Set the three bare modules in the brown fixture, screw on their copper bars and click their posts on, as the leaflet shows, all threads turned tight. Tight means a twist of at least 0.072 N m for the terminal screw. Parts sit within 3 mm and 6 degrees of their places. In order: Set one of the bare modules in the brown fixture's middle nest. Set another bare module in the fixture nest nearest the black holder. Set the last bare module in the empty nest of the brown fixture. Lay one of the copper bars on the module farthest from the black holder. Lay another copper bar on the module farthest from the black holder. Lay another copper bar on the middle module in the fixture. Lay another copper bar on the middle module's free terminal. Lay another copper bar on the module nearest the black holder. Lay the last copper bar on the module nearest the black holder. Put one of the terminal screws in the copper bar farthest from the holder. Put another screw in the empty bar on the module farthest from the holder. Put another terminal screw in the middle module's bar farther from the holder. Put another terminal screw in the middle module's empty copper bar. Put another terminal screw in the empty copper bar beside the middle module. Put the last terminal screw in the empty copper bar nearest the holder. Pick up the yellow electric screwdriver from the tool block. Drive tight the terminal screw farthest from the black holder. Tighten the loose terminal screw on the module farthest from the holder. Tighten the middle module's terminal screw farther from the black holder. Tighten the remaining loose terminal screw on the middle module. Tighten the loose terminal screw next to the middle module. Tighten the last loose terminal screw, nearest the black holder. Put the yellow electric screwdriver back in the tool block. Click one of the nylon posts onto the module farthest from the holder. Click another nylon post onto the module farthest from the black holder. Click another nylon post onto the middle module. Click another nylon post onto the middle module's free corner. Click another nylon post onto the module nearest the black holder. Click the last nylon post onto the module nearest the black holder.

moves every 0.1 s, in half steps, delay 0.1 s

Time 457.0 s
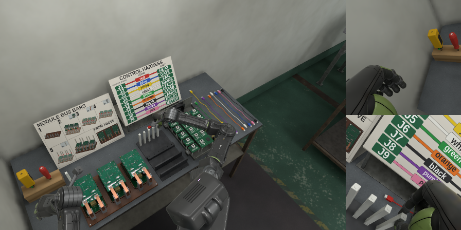C551 R496807476500600500442500582000t515537624i516558625m507544568r490540560l479540554e584766436 L407740329500600500599500487065t515494624i521413625m504413625r487413622l472410609e448715253

Rm500500497r500501497l500500498
hold
hold
R501486498m500501498r499501499l500501499
R501474498e496504501
R501462496e494504501
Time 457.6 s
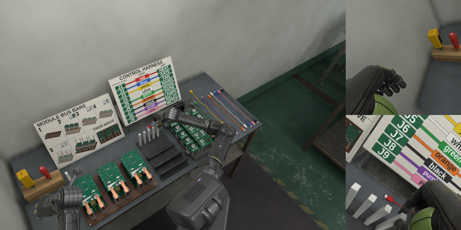C551 R496805477500600500442500582000t515537624i516558625m507545564r490541557l479541552e584766436 L407740329500600500599500487065t515494624i521413625m504413625r487413622l472410609e448715253

R502456493m500500499r500501499l500501499e493498504
R504444483e495496503
R503434468e491498504
R488428449500502500500
R472432435
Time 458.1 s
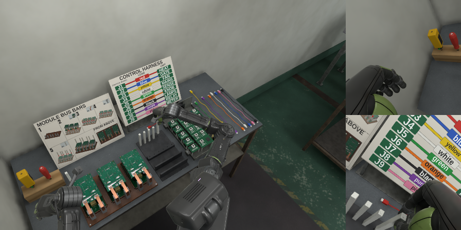C551 R496791472500600500443500582000t515537624i516558625m507545563r490542556l478542551e581765437 L407740329500600500599500487065t515494624i521413625m504413625r487413622l472410609e448715253

R456444426
R445454423
R440460422
R439464424
R433472426
